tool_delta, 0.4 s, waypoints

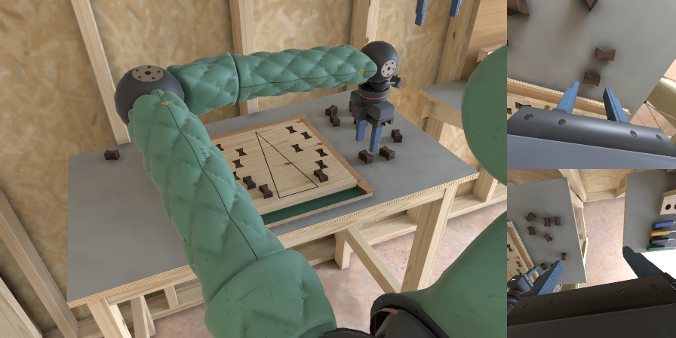R 464 362 1104, 0 100 0, 90 0 44, 110. L 246 579 850, 0 100 0, 41 0 -91, 46. Camera 641, -4 61 79, 100 6 0

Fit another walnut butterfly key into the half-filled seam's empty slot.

R500498499500500500500 L504499515500500499500
